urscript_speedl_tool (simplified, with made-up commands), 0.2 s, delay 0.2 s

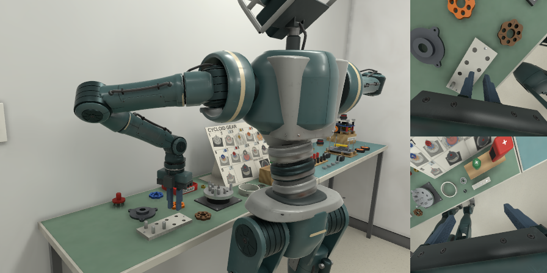R 378 178 1285, 1 100 0, 87 0 50, 110. L -92 427 927, 0 100 0, 90 0 -43, 21. Base. Camera 503, 0 20 98, 100 -2 0

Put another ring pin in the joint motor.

right: speedl(in_tool([0.000, 0.000, 0.000, 0.00, 0.00, 0.00]), a=5)
right: rq_move(0)
left: speedl(in_tool([-0.037, -0.010, 0.085, 0.00, 0.00, 0.00]), a=5)
left: rq_move(205)
set_base([0.000, 0.000, 0.00])
